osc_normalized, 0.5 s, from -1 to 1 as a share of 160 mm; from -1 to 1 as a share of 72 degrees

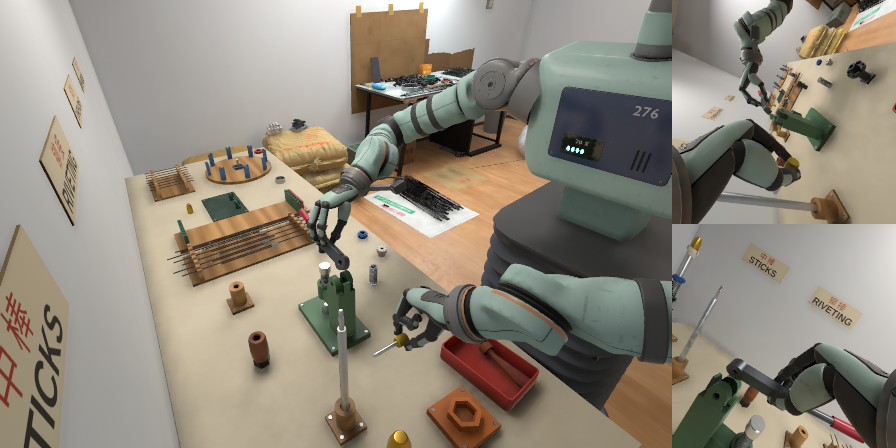R 514 -255 198, 45 25 -86, 89 -5 45, 7, tips 13 28 104, 17 48 105, 3 49 105. L 535 -26 162, 28 -22 -93, 9 97 -21, 4, tips 13 -28 104, 13 -52 105, 5 -38 52. Camera 806 206 578, -48 -70 -53, -81 58 -4

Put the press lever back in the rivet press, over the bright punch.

[0.013, 0.004, -0.036, 0.009, -0.010, -0.015, 1.00, 0.000, 0.000, 0.000, 0.000, 0.000, 0.000, 0.000, 0.000, 0.000, 0.000, 0.001, 0.000, 0.000, 0.000, 0.000, 1.00, 0.000, 0.000, 0.000, 0.000, 0.000, 0.000, 0.000, 0.000, 0.000]
